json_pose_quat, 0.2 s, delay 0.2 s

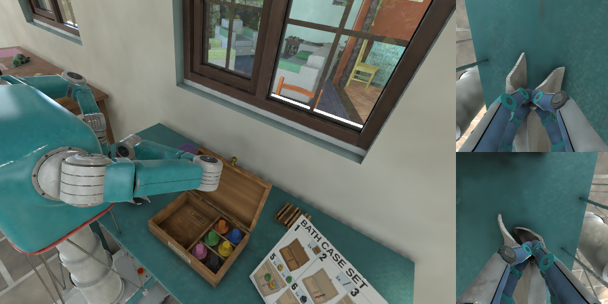R 222 -99 111, -11 0 -99, -70 70 8, 2, tips 0 -4 124, 5 0 127, 0 12 122, -14 0 123. L 226 130 109, -11 1 -99, 69 72 -7, 5, tips 0 5 123, 5 0 124, 0 -13 122, -12 0 122. Base. Camera -80 -699 811, 67 42 -61, 59 -80 10
{"right": {"position": [0.222, -0.099, 0.111], "rotation": [0.051, 0.383, -0.922, -0.024], "gripper": 0.002, "thumb": [0.000, -0.004, 0.124], "index": [0.005, 0.000, 0.127], "middle": [0.000, 0.012, 0.122], "ring": [-0.014, 0.000, 0.123]}, "left": {"position": [0.226, 0.130, 0.109], "rotation": [0.053, -0.372, -0.927, 0.018], "gripper": 0.005, "thumb": [0.000, 0.005, 0.123], "index": [0.005, 0.000, 0.124], "middle": [0.000, -0.013, 0.122], "ring": [-0.012, 0.000, 0.122]}, "base": [0.000, 0.000, 0.000]}

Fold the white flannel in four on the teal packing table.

{"right": {"position": [0.218, -0.094, 0.136], "rotation": [0.151, 0.381, -0.910, -0.068], "gripper": 0.000, "thumb": [0.000, 0.021, 0.106], "index": [-0.035, 0.000, 0.096], "middle": [0.000, -0.018, 0.100], "ring": [0.017, 0.000, 0.100]}, "left": {"position": [0.222, 0.134, 0.133], "rotation": [0.154, -0.368, -0.915, 0.061], "gripper": 0.000, "thumb": [0.000, -0.017, 0.107], "index": [-0.026, 0.000, 0.096], "middle": [0.000, 0.015, 0.101], "ring": [0.018, 0.000, 0.100]}}
